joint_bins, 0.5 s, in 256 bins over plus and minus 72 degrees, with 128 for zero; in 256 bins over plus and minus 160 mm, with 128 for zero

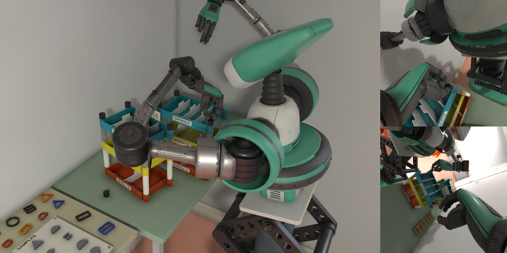R joints 121 66 -74 73 136 -111 -85, 450 -346 434, 28 17 -95, -37 93 6, 16, tips 15 31 124, 24 63 126, 6 62 126, -10 41 66, -22 39 60. L joints 99 26 -70 116 123 -79 -37, 272 -54 283, 0 1 -100, 64 77 0, 5, tips 15 -36 125, 24 -58 125, 6 -56 125, -10 -40 66, -21 -39 60. Torso joints 221. Base. Camera -197 1023 978, 38 -75 -53, -88 -47 3

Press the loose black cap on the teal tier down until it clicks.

128 128 128 128 128 128 128 43 128 128 128 128 128 128 128 128 128 128 128 128 128 128 128 126 128 127 129 127 129 127 0 128 122 126 127 131 127 128 131 127 128 128 126 128 128 127 128 128 128 128
